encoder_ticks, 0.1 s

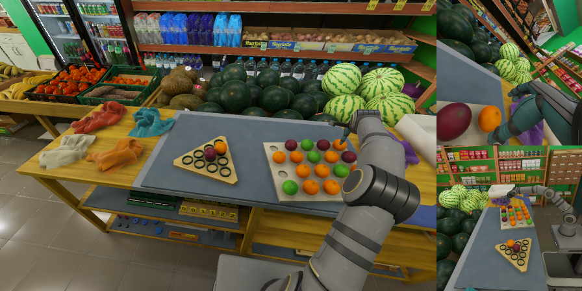R joints 33 43 13 58 -24 33 20, 646 -290 109, 17 -11 -98, 83 -52 20, 72, tips 12 -3 105, 18 82 105, 3 81 105. Torso joints 381. Base. Camera 22 170 577, 72 10 -69, 14 -99 0
2423,2532,2196,2708,1777,2423,2270,72,12,-3,105,18,82,105,3,81,105,381,0,0,2048

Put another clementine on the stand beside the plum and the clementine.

2422,2549,2190,2692,1774,2419,2274,73,12,-4,105,18,82,105,3,82,105,381,0,0,2048
